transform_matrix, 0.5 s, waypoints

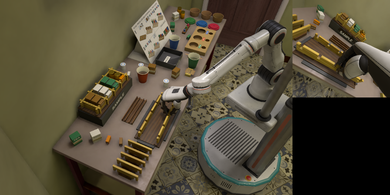R 284 601 77, 0 0 -100, 91 42 0, 5, tips 21 53 177, 34 78 178, 8 80 178, -14 60 79, -31 59 72. Base. Camera -298 1282 1188, 50 -44 -75, -64 -77 1
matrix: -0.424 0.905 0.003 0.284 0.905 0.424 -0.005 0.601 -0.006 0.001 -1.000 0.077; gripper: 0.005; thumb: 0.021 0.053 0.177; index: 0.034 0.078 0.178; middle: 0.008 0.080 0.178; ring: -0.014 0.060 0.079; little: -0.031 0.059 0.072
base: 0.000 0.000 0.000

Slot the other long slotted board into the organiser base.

matrix: -0.389 0.921 0.026 0.283 0.921 0.389 0.021 0.601 0.010 0.032 -0.999 0.066; gripper: 0.000; thumb: 0.023 0.069 0.172; index: 0.032 0.069 0.176; middle: 0.008 0.073 0.175; ring: -0.014 0.061 0.079; little: -0.030 0.059 0.072
